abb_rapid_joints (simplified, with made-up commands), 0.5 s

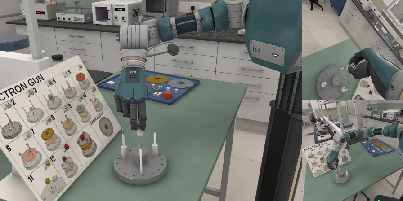R joints 74 32 -73 98 77 -63 2, 549 43 171, 0 1 -100, 48 88 1, 3, tips 19 40 122, 24 59 125, 5 57 125, -10 43 56, -22 42 51. Torso joints 751. Base. Camera 805 635 523, -40 -82 -41, -90 44 -1
MoveAbsJ [73.9,31.9,-72.7,98.2,76.6,-62.8,2.0], v10, fine, tool0;
g_MoveTo 3.4;
Set_thumb [18.6,39.7,122.5];
Set_index [24.1,59.0,125.1];
Set_middle [4.7,57.0,124.9];
Set_ring [-9.8,42.7,55.5];
Set_little [-22.0,41.8,51.2];
Set_torso [750.9];
Set_base [0.0,0.0,0.0];

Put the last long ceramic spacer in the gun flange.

MoveAbsJ [72.9,30.1,-73.4,96.5,75.3,-61.8,1.8], v40, fine, tool0;
g_MoveTo 0.0;
Set_thumb [16.4,48.2,119.9];
Set_index [22.6,52.5,123.1];
Set_middle [5.4,50.9,122.0];
Set_ring [-10.7,42.5,55.6];
Set_little [-21.4,41.4,51.6];
Set_base [0.1,0.0,0.0];
